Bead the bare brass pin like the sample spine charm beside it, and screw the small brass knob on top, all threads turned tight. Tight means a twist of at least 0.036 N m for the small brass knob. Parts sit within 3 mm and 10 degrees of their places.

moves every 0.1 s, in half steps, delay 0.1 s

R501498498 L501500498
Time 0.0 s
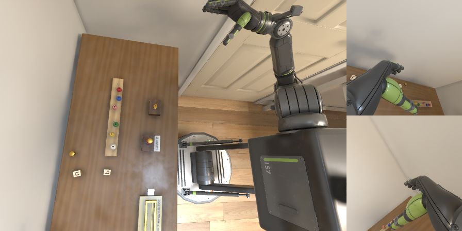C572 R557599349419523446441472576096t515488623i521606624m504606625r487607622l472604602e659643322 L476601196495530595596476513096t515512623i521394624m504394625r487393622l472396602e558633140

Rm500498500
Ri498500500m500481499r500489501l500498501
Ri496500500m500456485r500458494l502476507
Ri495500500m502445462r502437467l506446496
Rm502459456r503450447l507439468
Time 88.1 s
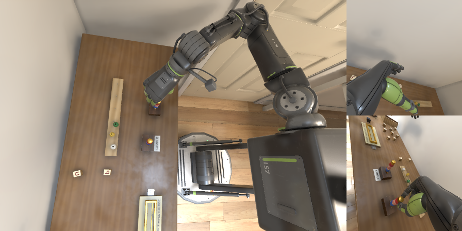C572 R517639298499600500427499432009t516529625i515562626m507545570r491541562l478541556e591604362 L476601196495530595596476513096t515512623i521394624m504394625r487393622l472396602e558633140

Rt491500500i508500500
Rt488504500i512496500
Rt489506500i510494500
Rt496507499i504494499
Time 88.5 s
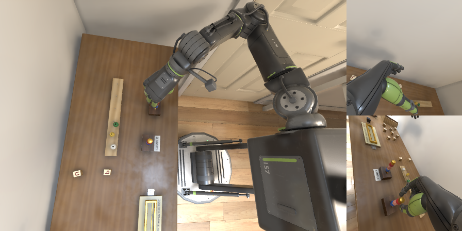C572 R517639298499600500427499432004t502533625i528558626m507545570r491541562l478541556e591604362 L476601196495530595596476513096t515512623i521394624m504394625r487393622l472396602e558633140

Rt502507499i499494499
Rt505507499i495494499
Rt505504500
hold
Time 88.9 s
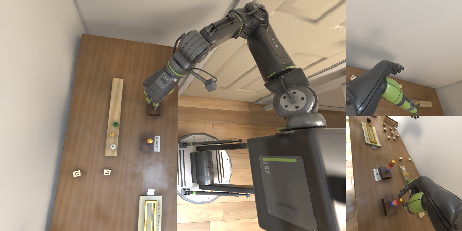C572 R517639298499600500427499432000t505537624i525555626m507545570r491541562l478541556e591604362 L476601196495530595596476513096t515512623i521394624m504394625r487393622l472396602e558633140

Rt505502500i497497499
Rt506502500i497498499
Rt507501499i496498498
Rt508502499i496497498
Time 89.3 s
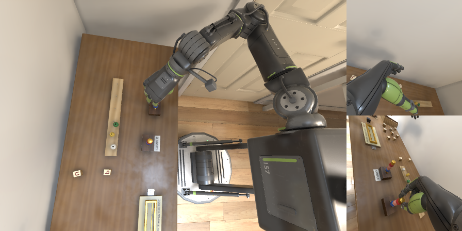C572 R517639298499600500427499432001t507535625i522557626m507545570r491541562l478541556e591604362 L476601196495530595596476513096t515512623i521394624m504394625r487393622l472396602e558633140

Rt508503499i495497499
Rt508504499i496496499
hold
Rt504500500i499500500
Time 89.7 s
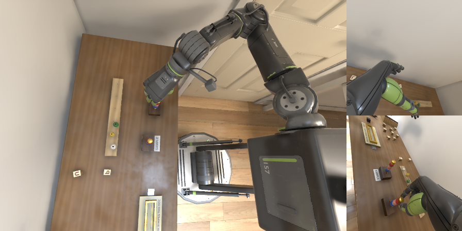C572 R517639298499600500427499432004t515533625i516559626m507545570r491541562l478541556e591604362 L476601196495530595596476513096t515512623i521394624m504394625r487393622l472396602e558633140

Rt502497500i499503500
Rt501495499i499504499
Rt498496499i501504499
Rt492499500i506501500
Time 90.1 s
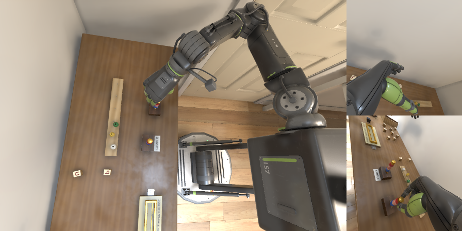C572 R517639298499600500427499432010t516529624i516562625m507545570r491541562l478541556e591604362 L476601196495530595596476513096t515512623i521394624m504394625r487393622l472396602e558633140

Rt488503500i510498500
Rt488506500i511494500
Rt494507500i507494500
Rt500507500i501494500
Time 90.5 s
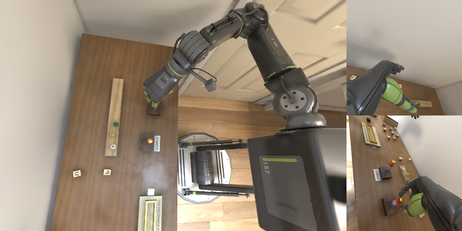C572 R517639298499600500427499432003t503533625i528558626m507545570r491541562l478541556e591604362 L476601196495530595596476513096t515512623i521394624m504394625r487393622l472396602e558633140

Rt504507500i496494499
Rt505506500i495494499
Rt505503500i497496499
Ri498497499
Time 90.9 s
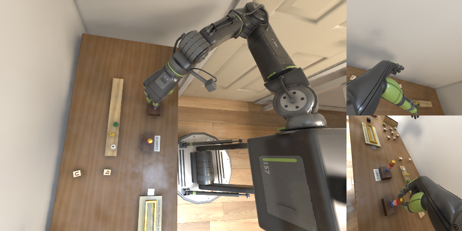C572 R517639298499600500427499432000t505537625i525555626m507545570r491541562l478541556e591604362 L476601196495530595596476513096t515512623i521394624m504394625r487393622l472396602e558633140

Rt506501499i497497498
Rt507501499i496498498
Rt507502499i495498499
Rt508503499i495497499
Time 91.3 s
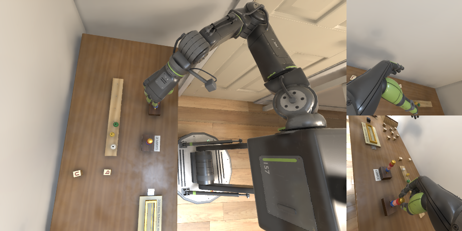C572 R517639298499600500427499432003t508534625i521557626m507545570r491541562l478541556e591604362 L476601196495530595596476513096t515512623i521394624m504394625r487393622l472396602e558633140

Rt508504499i496496499
hold
Rt505505499i499495499
Rt503498500i499502500
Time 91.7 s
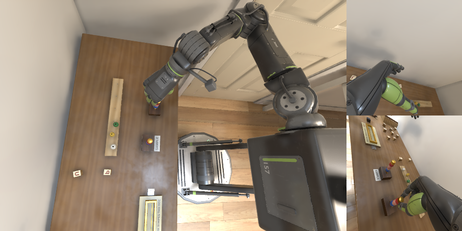C572 R517639298499600500427499432004t515533625i516559626m507545570r491541562l478541556e591604362 L476601196495530595596476513096t515512623i521394624m504394625r487393622l472396602e558633140

Rt502496499i499505499
Rt500496499
Rt495498500i504503500
Rt490501500i509499500
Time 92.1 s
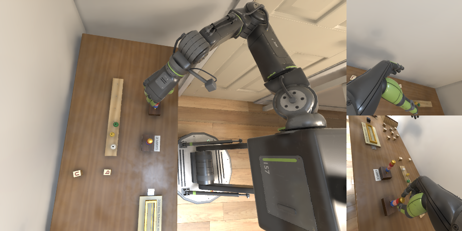C572 R517639298499600500427499432010t515529624i517563626m507545570r491541562l478541556e591604362 L476601196495530595596476513096t515512623i521394624m504394625r487393622l472396602e558633140

Rt487505500i511495500
Rt491507500i508493500
Rt497507500i503494500
Rt503506500i498494499
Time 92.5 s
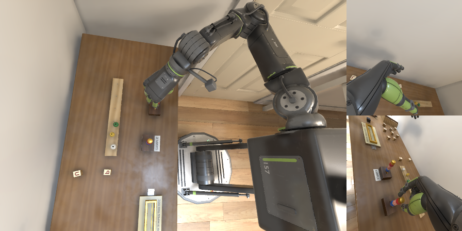C572 R517639298499600500427499432000t503536625i528556626m507545570r491541562l478541556e591604362 L476601196495530595596476513096t515512623i521394624m504394625r487393622l472396602e558633140

Rt505506500i496494499
Rt505503500
Ri497497499
Rt505502499
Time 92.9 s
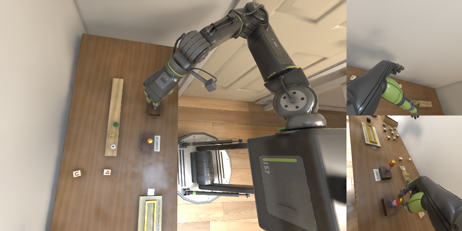C572 R517639298499600500427499432000t505537625i525555626m507545570r491541562l478541556e591604362 L476601196495530595596476513096t515512623i521394624m504394625r487393622l472396602e558633140

Rt506502499i496498498
Rt507502499i495498499
Rt508502499i495498499
Rt508503499i495497499
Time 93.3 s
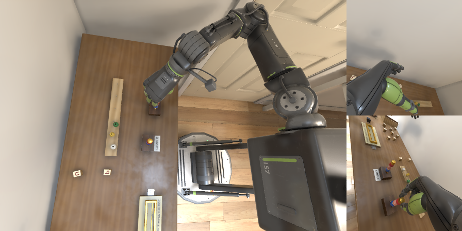C572 R517639298499600500427499432003t509534625i520558626m507545570r491541562l478541556e591604362 L476601196495530595596476513096t515512623i521394624m504394625r487393622l472396602e558633140

Rt508504499
hold
R503498499t504504499
Rt502500499i500500499
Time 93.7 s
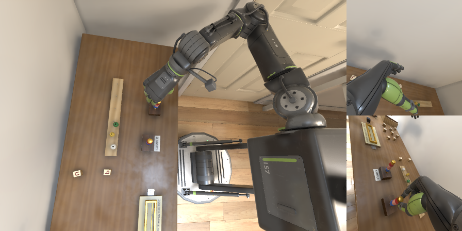C572 R517639298499600500427499432004t515533625i516558626m507545570r491541562l478541556e591604362 L476601196495530595596476513096t515512623i521394624m504394625r487393622l472396602e558633140

Rt502496500i499504500
Rt502495500i499505500
Rt501496500
hold
Rt499499500i500501500
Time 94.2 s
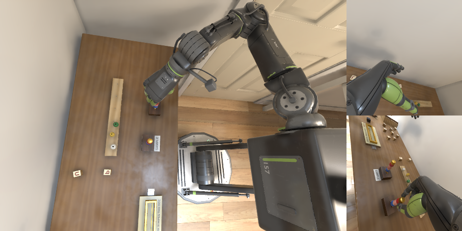C572 R517639298499600500427499432011t516528624i515563626m507545570r491541562l478541556e591604362 L476601196495530595596476513096t515512623i521394624m504394625r487393622l472396602e558633140

hold
Rm500500501
Rt499501500i500501500m500499504r500500502l500500502
Rr500499503
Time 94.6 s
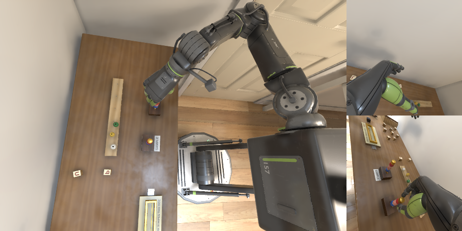C572 R517639298499600500427499432011t516528624i515563626m507545571r491541563l478541556e591604362 L476601196495530595596476513096t515512623i521394624m504394625r487393622l472396602e558633140

Ri500501500m499500501r499500502
Rt500496501i500507501m499500503l501498502
Rt500485502i501512502m499504522
Rt500471501i504526502m498525544l500499501
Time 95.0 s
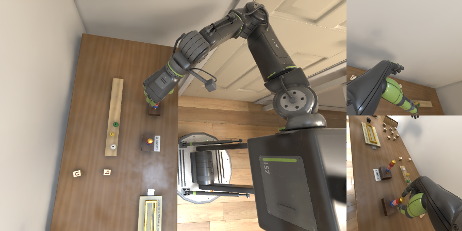C572 R517639298499600500427499432015t515526625i516568627m506544575r490541565l479540559e591604362 L476601196495530595596476513096t515512623i521394624m504394625r487393622l472396602e558633140

Rt500467498i507533498m498551546r500500501
Ri505521498m499556528
Rt500487498i504513497m503537508l501500501
Rt500493499i502508498m503517500
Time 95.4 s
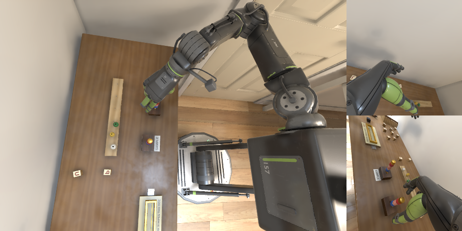C572 R517639298499600500427499432090t515493624i522599626m504596626r490541566l478539559e591604362 L476601196495530595596476513096t515512623i521394624m504394625r487393622l472396602e558633140

Ri502506498m502506499
hold
R503498499500498500500t500509502i501495501m500494500
R503498499500486500500t500516502i500489500m500488500
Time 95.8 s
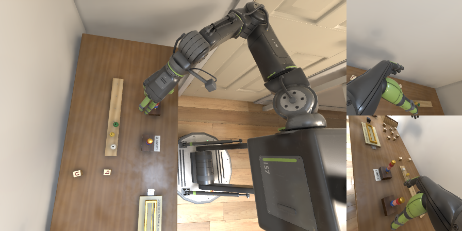C572 R517639298499600500427499432096t515488623i524604625m507606625r490541566l479539560e591604362 L476601196495530595596476513096t515512623i521394624m504394625r487393622l472396602e558633140

R505498497500472500500i500490500m500488500
R503498497500466500500m500488500
R501498498500464500500i500492499m500488500
R503498499500464500500t500502498i500489500m500488500
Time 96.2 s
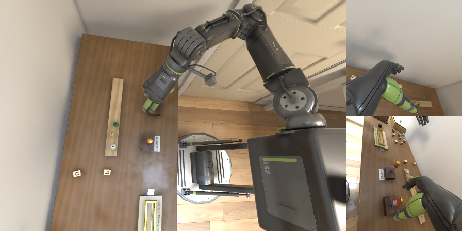C572 R517639298499600500444500417070t515504625i524590626m506588625r490541566l479539560e588607361 L476601196495530595596476513096t515512623i521394624m504394625r487393622l472396602e558633140

R503498499502466501500t500508499i500489500m500488500
R503498499502466501500t500510500i500488500m500488500
R503498499500466500500t500511500i500488500m500489500
R503498499500466500500t500511500i500495500m500495500
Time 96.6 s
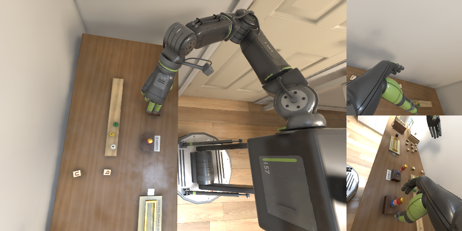C572 R517639298499600500465500407048t515512625i524576626m506575625r490541566l479539560e584611359 L476601196495530595596476513096t515512623i521394624m504394625r487393622l472396602e558633140

R503498499500464500500t500510500i500495500m500497500
R501498498500464500500t500507499i500494499m500495499r500500499l500500499
R501498498500466500500t500502500i500497500m500499500r500499500l500500499
R503496499502466501500t501510498i500494499m500495499r500500499
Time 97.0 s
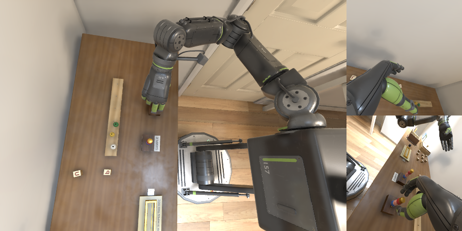C572 R517639298499600500490500400030t515524624i524568625m506568625r490541566l479539559e578615355 L476601196495530595596476513096t515512623i521394624m504394625r487393622l472396602e558633140

R503496499502466501500t500501500i500502500m500501500r500500501l500500501
R503498499501466498500t500499500
R503498499501466498500
R501498498502466501500
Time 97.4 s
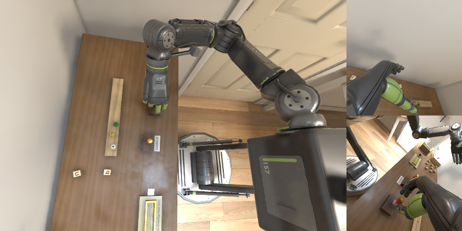C572 R518639298499600500519500402030t515525624i524569625m506569625r490540566l478539560e571617351 L476601196495530595596476513096t515512623i521394624m504394625r487393622l472396602e558633140

R503498499502466501500
R503498499500464500500e473492485
R503498499500466500500
R502496501500480500500e485490493
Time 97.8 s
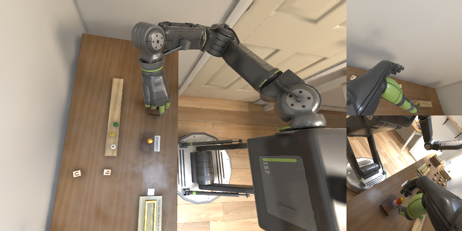C572 R517639298499600500544500410030t515524624i524570625m506569625r490540567l478539560e566616348 L476601196495530595596476513096t515512623i521394624m504394625r487393622l472396602e558633140

R503498499
hold
R503498499
hold
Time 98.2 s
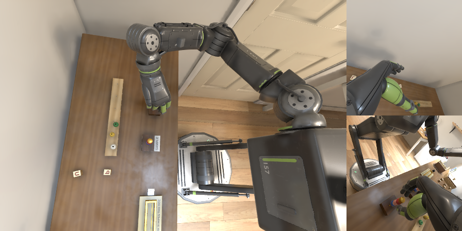C572 R518639298499600500546500411030t515524624i524570625m506569625r490540567l478539560e565615348 L476601196495530595596476513096t515512623i521394624m504394625r487393622l472396602e558633140

hold
R501498496
hold
R501498496
hold
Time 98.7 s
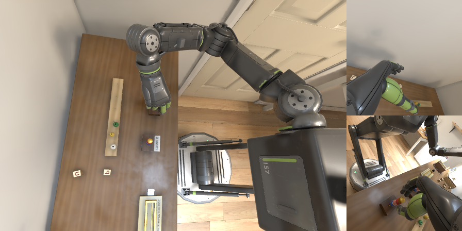C572 R517639297499600500546500411030t515524624i524570625m506569625r490540567l478539560e565615348 L476601196495530595596476513096t515512623i521394624m504394625r487393622l472396602e558633140

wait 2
Rt500504500i500496500m500496500
hold
Ri500496500m500496500
Rt500503500i500496500m500496500
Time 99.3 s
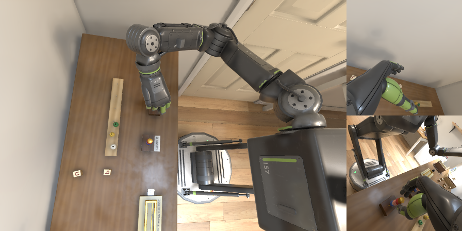C572 R517639297499600500546500411024t515527624i524566625m506566625r490540567l478539560e565615348 L476601196495530595596476513096t515512623i521394624m504394625r487393622l472396602e558633140

Rt500503500i500496500m500496500
Ri500496500m500496500
Rt500503500i500496500m500496500
Rt499503500i500496500m500496500
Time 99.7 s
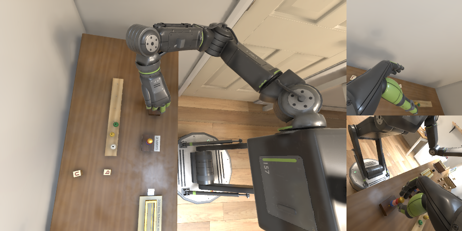C572 R517639297499600500546500411015t516531624i524561625m506560625r490540567l478539560e565615348 L476601196495530595596476513096t515512623i521394624m504394625r487393622l472396602e558633140

Rt499503500i500495500m500496500
Rt500504500i500495500m500496500
Rt500499500i500501500m500495500
Ri500501499m500495500
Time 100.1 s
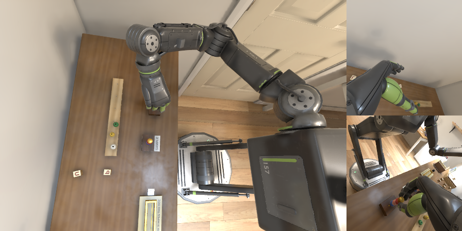C572 R517639297499600500546500411010t515532625i524559626m506555625r490540567l478539560e565615348 L476601196495530595596476513096t515512623i521394624m504394625r487393622l472396602e558633140

Rm500495500
Rt501507499i499495499m500499499r500500499l501500499
Rt501512497i499493499m500498498r500500497l501500497
Rt501509498i499494499m500500499
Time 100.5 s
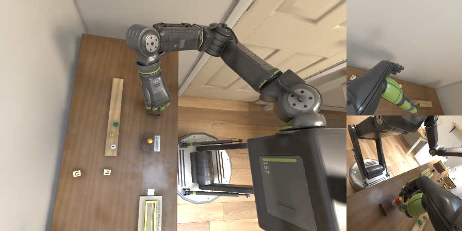C572 R517639297499600500546500411007t515534624i524559626m506552624r490540565l479539559e565615348 L476601196495530595596476513096t515512623i521394624m504394625r487393622l472396602e558633140

Rt501508498i499493498m500499499r500500497l501500497
Rt501510497i498492497m499499499r500500497l501500497
Rt502512497i498491497m499498499r500500497
Rt502512496r500500497l500500498
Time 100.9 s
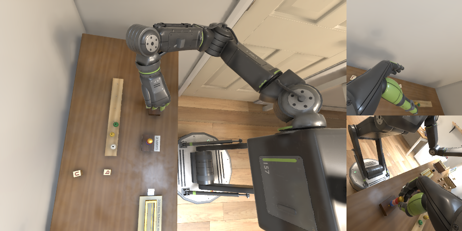C572 R517639297499600500546500411005t514534624i524558626m506551623r490540561l479539555e565615348 L476601196495530595596476513096t515512623i521394624m504394625r487393622l472396602e558633140

Rt502512496i498490497r500500497l500500498
R503498499502508501500t502513496l500500498
R504498499500524500500i498489496r500501497l500501498
R506498502500536500500i498488496
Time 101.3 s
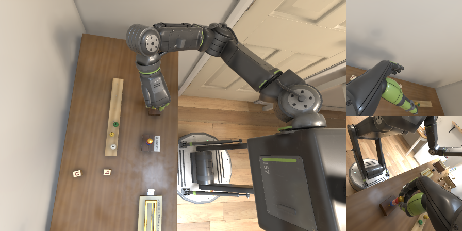C572 R517639297499600501542501409005t514535624i524558626m505550623r490540559l479539553e567615349 L476601196495530595596476513096t515512623i521394624m504394625r487393622l472396602e558633140

R506498502500538500500t504513496m500499500l500501499
R504498499500538500500t505515495m500497499r500501499l500501499
R504498499499538502500t506516494i497488495
R504498499499538502500r500501499l500501499
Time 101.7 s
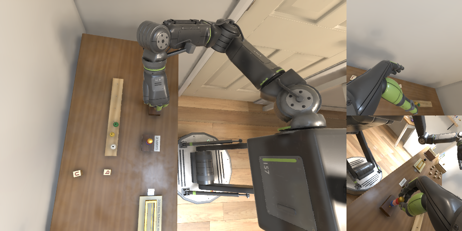C572 R518639297499600500515500401004t512535624i524557626m505550623r490541557l478541552e573614354 L476601196495530595596476513096t515512623i521394624m504394625r487393622l472396602e558633140

R505498497500540500500r499501499
R503498497500540500500t507516495i498487495
R503498497500538500500
R505498497500538500500
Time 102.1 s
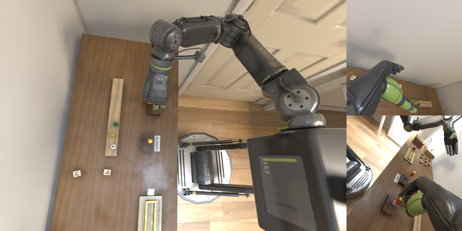C572 R517639297499600501483501401003t512536623i525557626m505549623r490542556l478542551e580611358 L476601196495530595596476513096t515512623i521394624m504394625r487393622l472396602e558633140

R506498495500538500500
R506498495500538500500
R504498495499538502500t509516495m500499500r500501500
R504498495499540502500
